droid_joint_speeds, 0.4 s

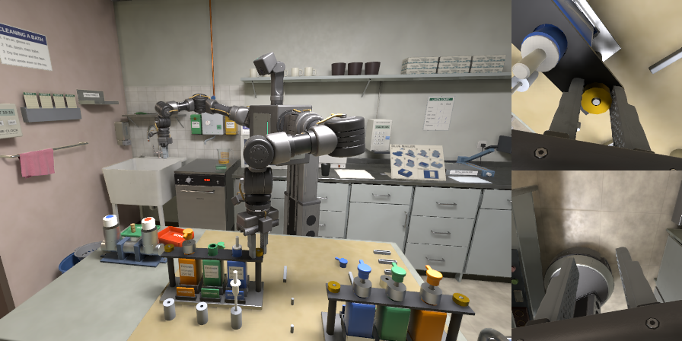R joints 114 44 -125 74 -77 21 131, 578 -469 253, 0 1 -100, -25 -97 -1, 38. L joints 98 81 -106 102 -82 0 -148, 386 576 155, 0 0 -100, -98 -20 0, 26. Torso joints 835. Base. Camera 622 1160 553, -36 -90 -25, -93 37 0

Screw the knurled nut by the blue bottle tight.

[0.00, 0.00, 0.00, 0.00, 0.00, 0.00, 0.00, 0.66, 0.01, 0.01, 0.01, 0.01, -0.02, 0.00, 0.00, 0.66, 0.000, 0.000, 0.000, 0.000]
